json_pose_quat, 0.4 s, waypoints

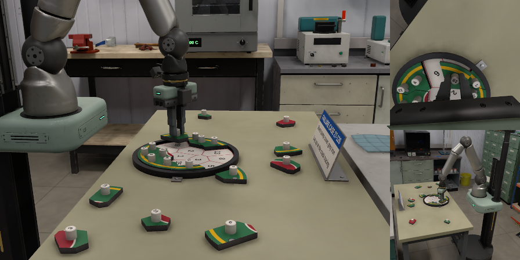R 402 -36 48, 0 0 -100, 62 78 0, 16. Base. Camera 599 -1070 354, -14 95 -28, 99 14 -2
{"arm": {"position": [0.402, -0.036, 0.048], "rotation": [0.002, 0.328, 0.945, 0.000], "gripper": 0.016}, "base": [0.000, 0.000, 0.000]}

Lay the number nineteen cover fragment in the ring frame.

{"arm": {"position": [0.402, -0.033, 0.034], "gripper": 0.000}}
